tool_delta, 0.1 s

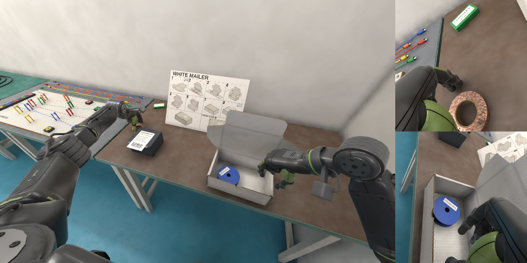R 222 422 247, -1 100 0, -67 -1 74, 22, tips 15 21 124, 15 73 125, 6 43 74, -10 40 66, -22 39 59. L -337 556 658, 0 100 0, 5 0 -100, 94, tips 15 8 124, 23 -101 125, 6 -101 125, -9 -40 66, -21 -39 60. Base. Head 18 42. Camera 1425, 0 67 74, 100 0 0

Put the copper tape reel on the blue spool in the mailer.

R500499500500500500499t500500500i501500500m499500500r500499500l500500500 L500501510500500500499t500500500m500501500l500500500 B500500500
